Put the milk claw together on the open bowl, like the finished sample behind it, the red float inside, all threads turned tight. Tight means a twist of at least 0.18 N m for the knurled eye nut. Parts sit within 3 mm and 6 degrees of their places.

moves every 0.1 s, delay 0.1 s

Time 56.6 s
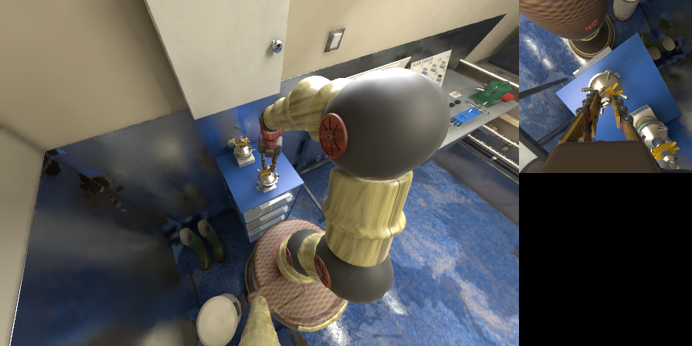C558 R510665362500600499401500516025e531530283

R500499499500560500500
R500499500500561501500
R500499500500561501500
R500499500500561501500
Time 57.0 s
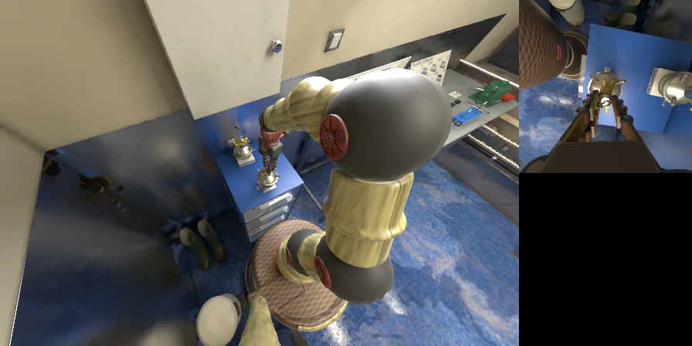C558 R510665362501600500445500584025e531530283

R500499500500561501500
R500499500500561501500
R500499500500561500500
R500499500500561500500
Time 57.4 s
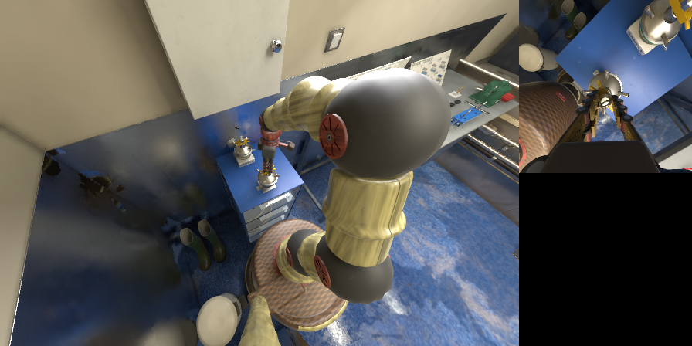C558 R510665362500600500531500595025e531530283

R500499500501561501500
R500499500501561501500e500502500
R500499501501561500500
R500499501500561500500
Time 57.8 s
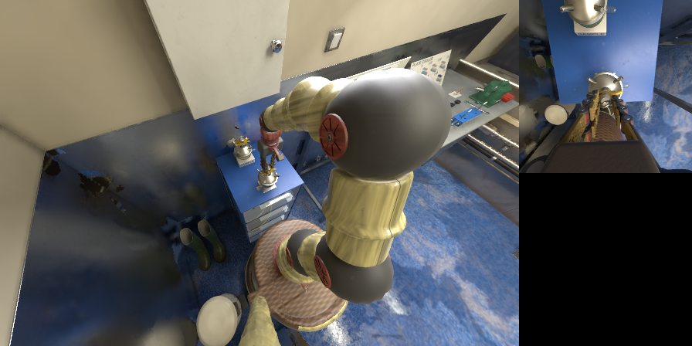C558 R510665362500600500593500536025e531530283

R501499501501561501500
R501499501501562501500
R501499500501562500500
R501499500501561500500
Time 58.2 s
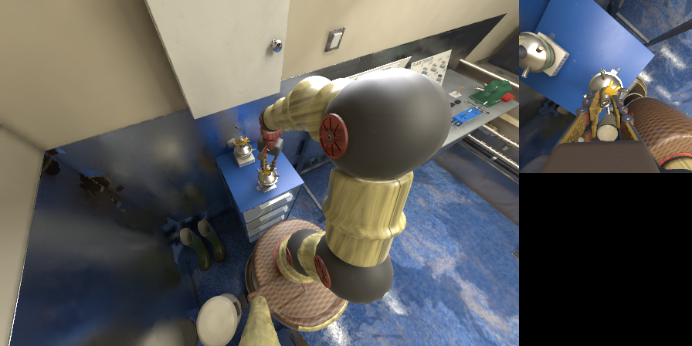C558 R510665362500600500586499450025e531530284

R501499500501561500500
R501499500500561501500
R501499500501561501500
R501499500501561500500
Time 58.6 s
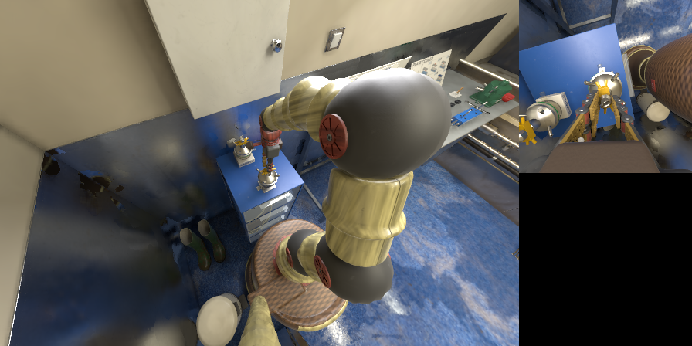C558 R510665362500600499515499401025e531530283

R501499500500561500500
R501499500500559500510
R501499500500549500508
R501499500500534500500
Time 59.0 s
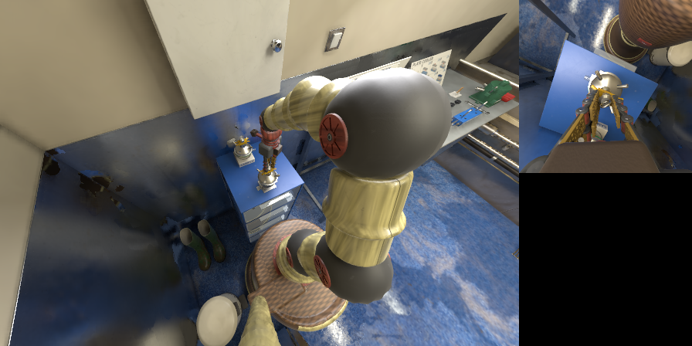C558 R510665362500600500433500426025e531530283

R501499500500507500500
R501499500500481500500
R501499499500459500500
R501499498500445500500
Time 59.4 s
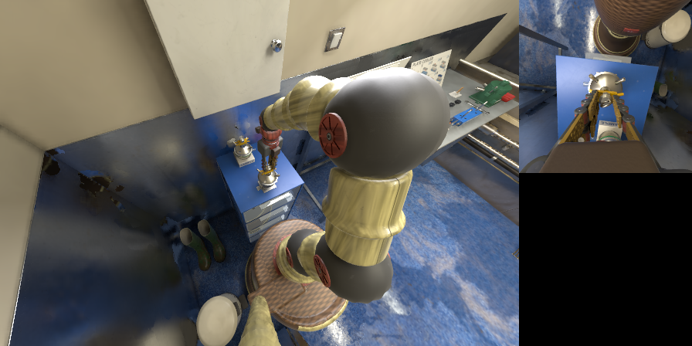C558 R510665362500600499422500437031e531530284

R501498498500440500500
R501498499500439500500
R501498500500439500500
R501499500500439500500
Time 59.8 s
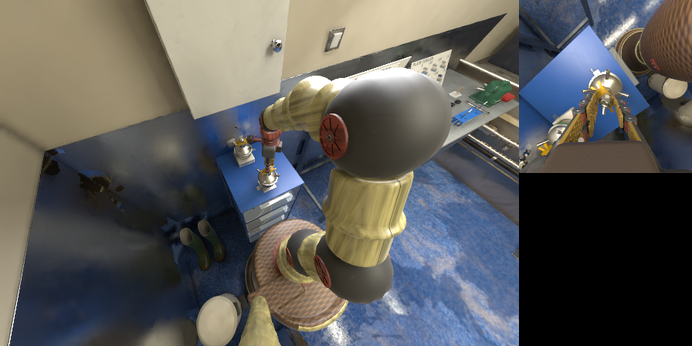C558 R510665362501600500495500400033e531530283

R501499499500439500500
R501499499500439500500
R501498499500439500500
R501498499500439500500
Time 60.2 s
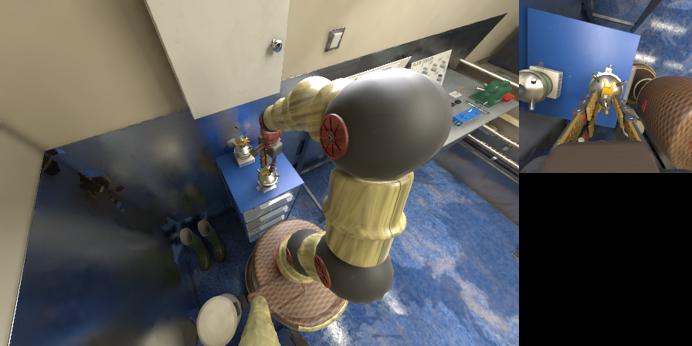C558 R510665362500600500574500433033e531530283

R501499499500439500500
R501499499500439500500
R501499499500439500500
R501499499500439500500
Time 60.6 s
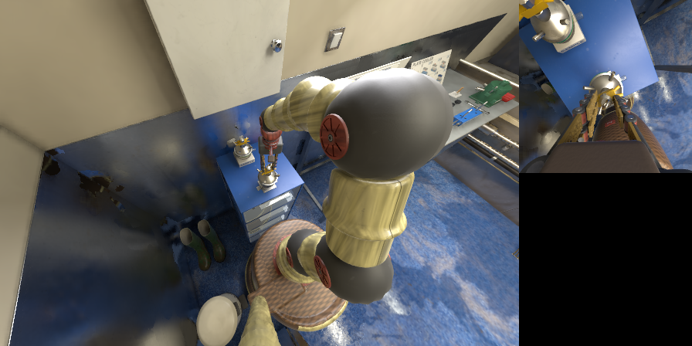C558 R510665362500600500599500516033e531529283

R501499500500439499500
R501498500500439499500
R501498499500439500500
R501499499500439500500
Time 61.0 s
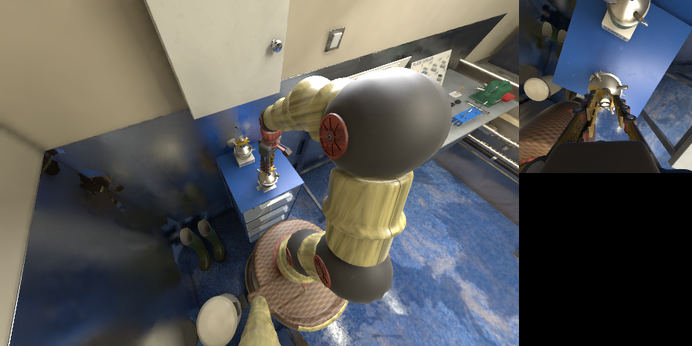C558 R510665362501600500549500587033e531530283

R501499499500439500500
R501499499500438500500
R501498499500439500500
R501498499500439500500
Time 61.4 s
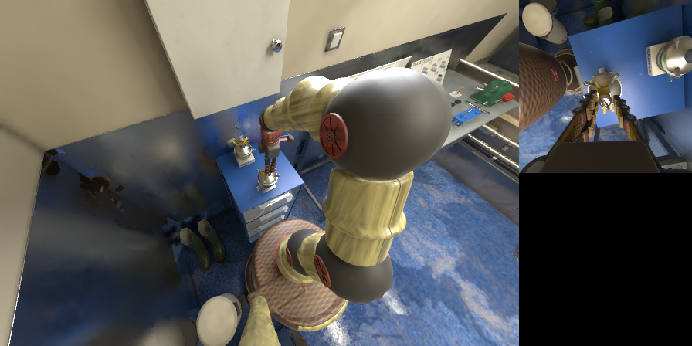C558 R510665362500600500463500593033e531530283

R501498500500439500500
R501499500500441500488
R501499499500451500500
R500499499500464500500
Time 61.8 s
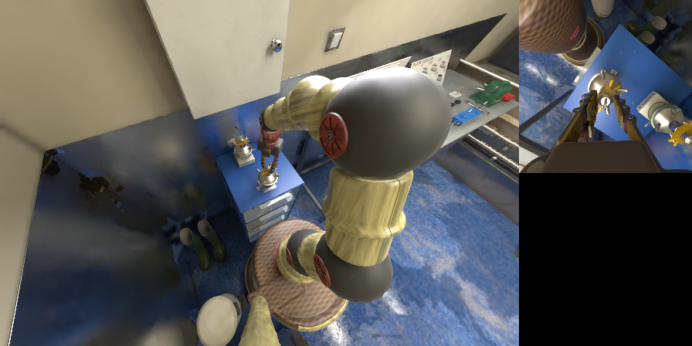C558 R510665362500600500405500530033e531529283

R500499499500481500500
R501499499500493500500
hold
hold
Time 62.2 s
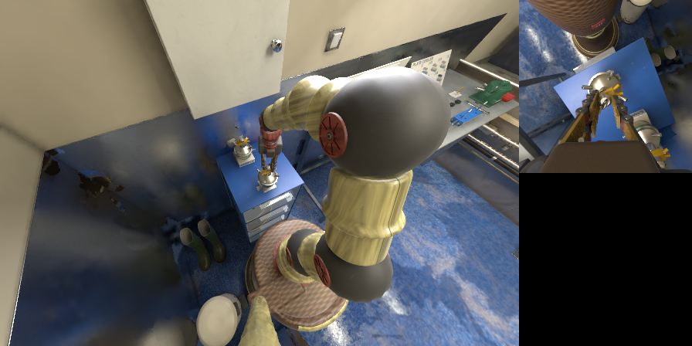C558 R510665362500600500400500497025e531530283

hold
hold
R501499499500513500500
R501499499500528500500
R501499499500543500500
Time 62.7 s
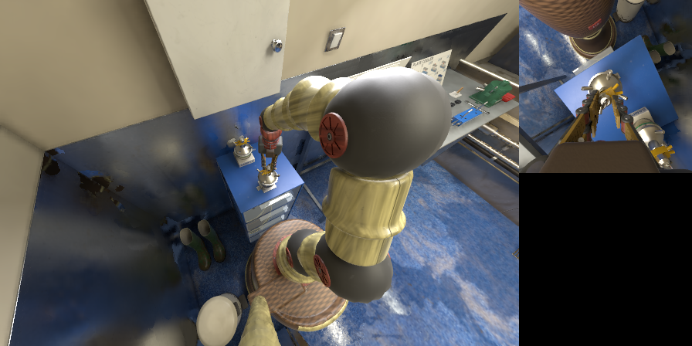C558 R510665362500600500400500509025e531529283

R501499499501554500500
R501499499501560500500
R501499499500561500500
R501499499500561501500
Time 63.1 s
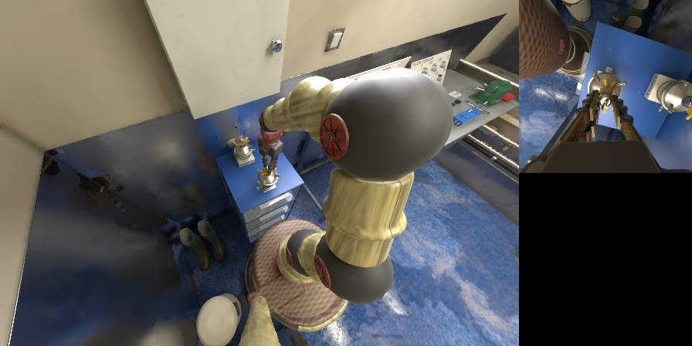C558 R510665362501600500436500577025e531529283

R500499499500561501500
R500499499500561501500
R500499499500561501500
R500499500500562501500
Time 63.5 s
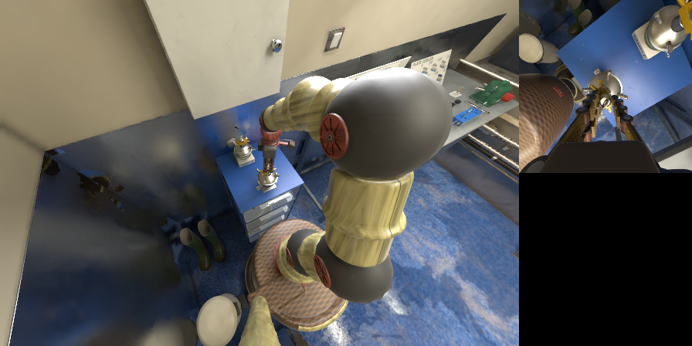C558 R510665362500600500520500598025e531530283

R500499500500562500500
R500499500500561500500
R500499500500561501500
R500499500501561501500
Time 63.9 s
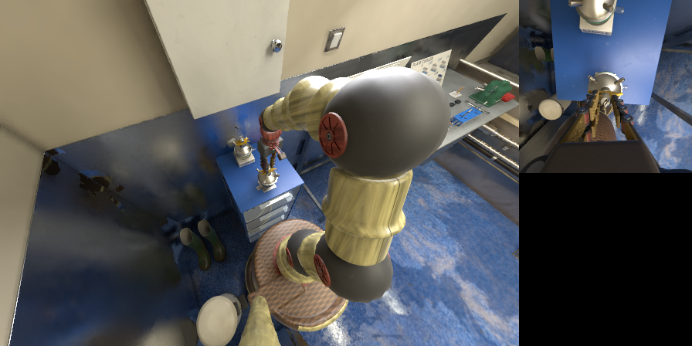C558 R510665362501600499589499546025e531530284

R500499500501561501500
R500499501501561501500
R500499501500561501500
R500499501500561501500
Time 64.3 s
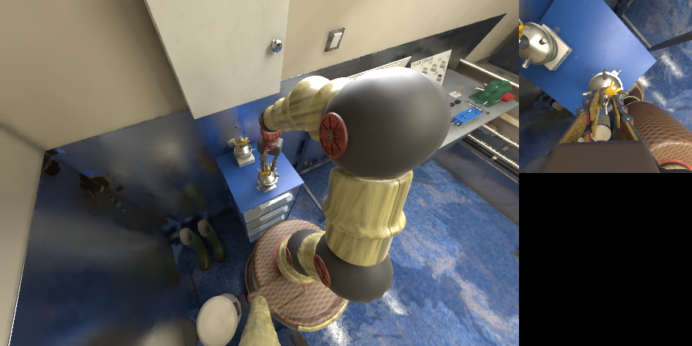C558 R510665362501600500591499460025e531530284

R501499501501562500500
R501499501501562500500
R501498501501561500500
R501498501501561500500
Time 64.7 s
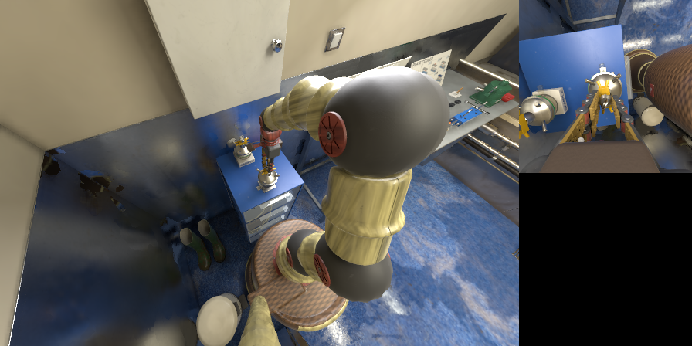C558 R510665362500600499525499403025e531530284

R501498501501561500500
R501498500501561500500
R502499500501559500510
R502498500501549500508
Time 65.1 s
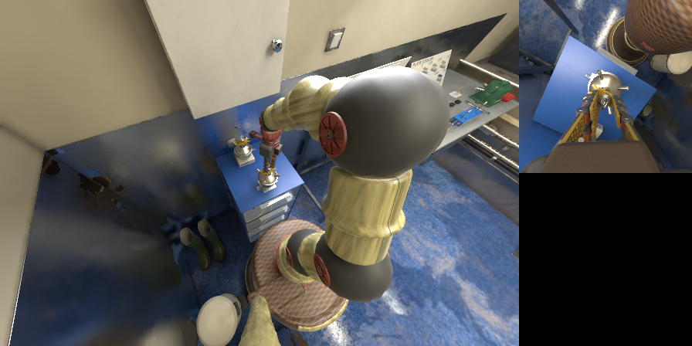C558 R510665362500600499441499419025e531530284

R502498500501534500500
R502498500501507500500
R501498500501481500500
R501498499500459499500
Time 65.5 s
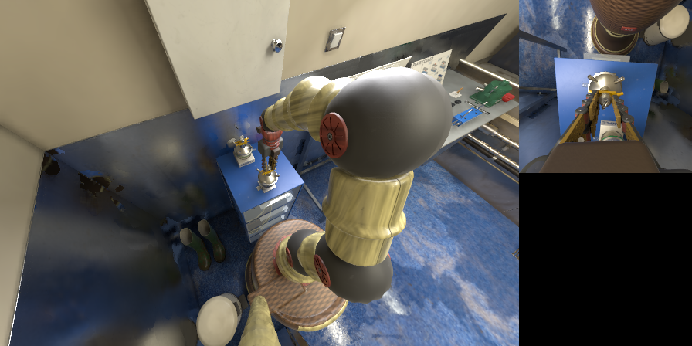C558 R510665362500600500419500442029e531529283

R501498499500445499500
R501498499500440500500
R501497499500439500500
R501496499500439500500
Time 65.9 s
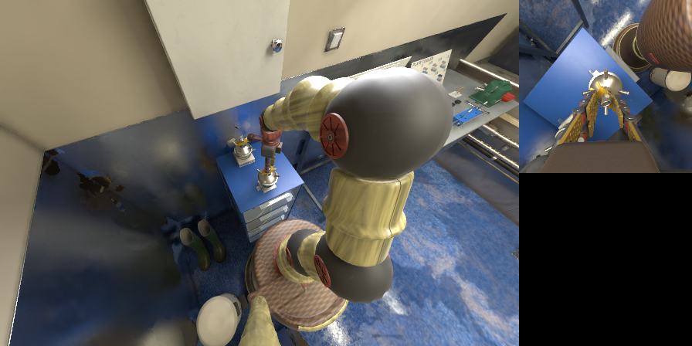C558 R510665362500600500483500401033e531529283

R501495499500438500500
R501494499500438500500
R501494500500439500500
R501493500500439500500
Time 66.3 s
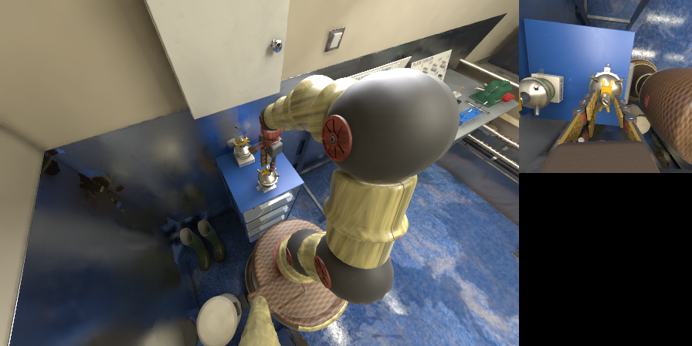C558 R510663362500600500567500426033e531529282

R501493499500441500467
R501494499500451500500
R501497499500464500500
R501499500500480500500
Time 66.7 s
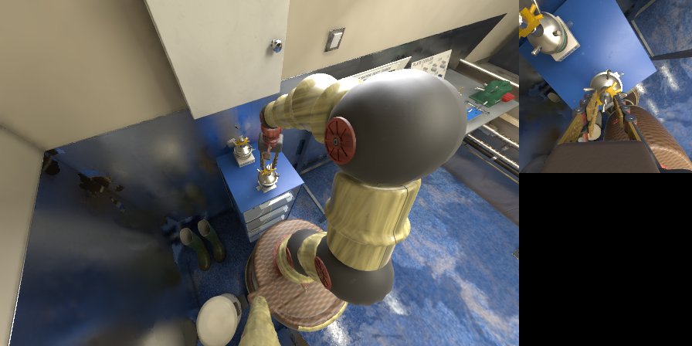C558 R510661362500600500600500494033e532529281

hold
hold
R501498499
hold
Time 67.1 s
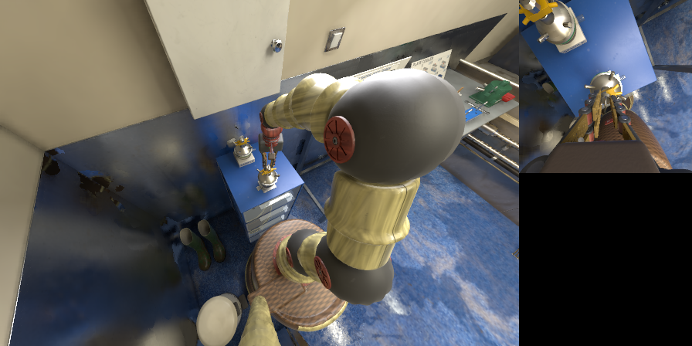C558 R510661362500600500600500505014e532529281

hold
hold
R501498499500513500500
R501498499500527500500
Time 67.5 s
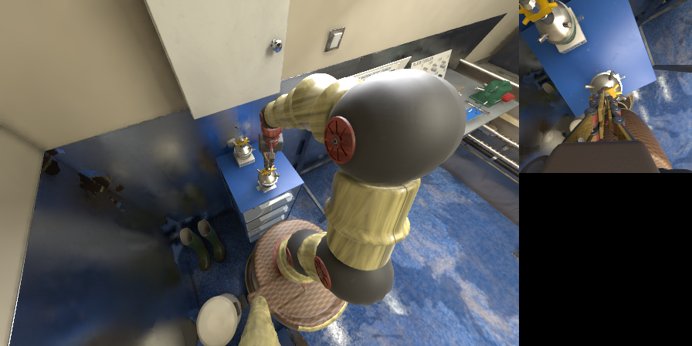C558 R510661362500600500600500503004e532529281

R501498499500542500500
R501498499500552500500
R500498499500558500500
R500498499500559500500
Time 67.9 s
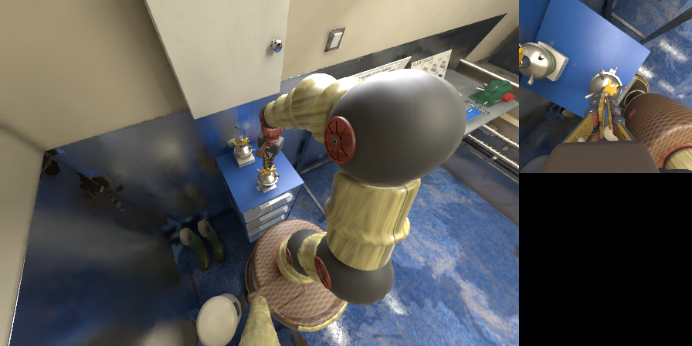C558 R510661362500600500582500442004e532529281

R500498499500559500500
R500498499500559500500
R500498499501559500500
R500498500501557500500
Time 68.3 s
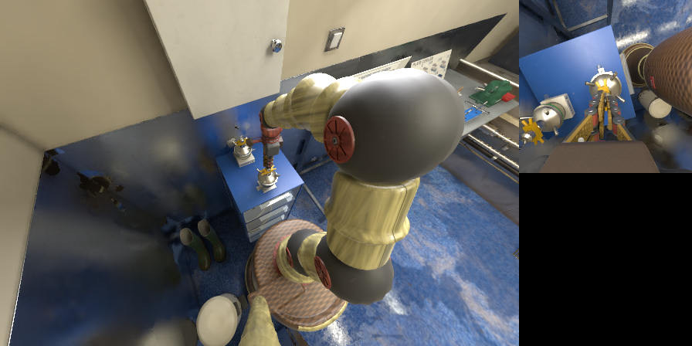C558 R510661362500600499509499400004e531529281

R500498500500547500500
R500498500500535500500
R500498500501524500500
R500498500501517500500
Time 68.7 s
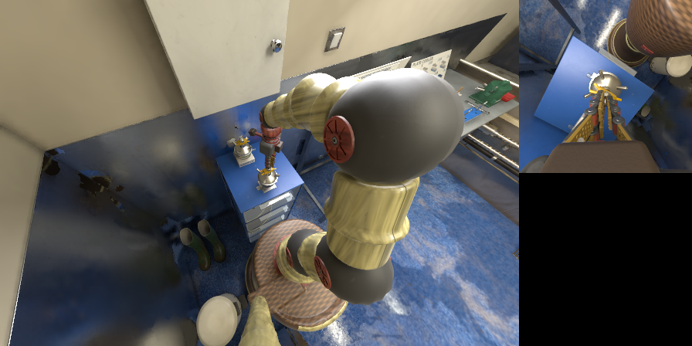C558 R510661362500600499450500414004e531529281

hold
R500498500500504501500
hold
hold
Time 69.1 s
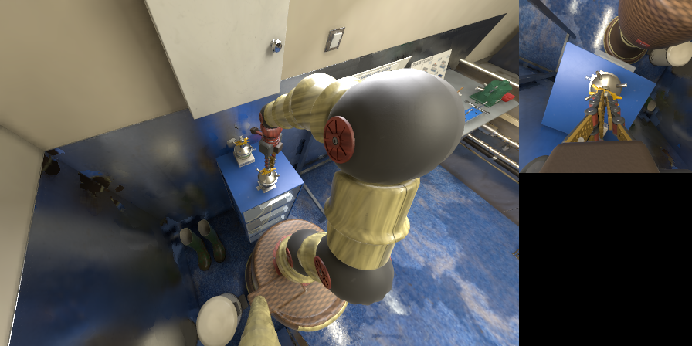C558 R510661362500600499441500419004e531529281

R500498500501501500520
hold
hold
hold
